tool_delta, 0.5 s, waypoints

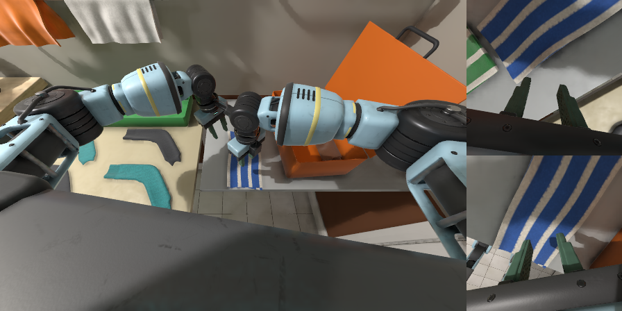R 46 459 281, 6 100 0, 74 -5 67, 36. L -51 458 404, 20 98 -2, -74 13 -66, 40. Base. Head 9 57. Camera 1306, 0 84 54, 100 0 0

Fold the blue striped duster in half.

R503533513502500454500 L535512514501504453500 B500500500 E500500
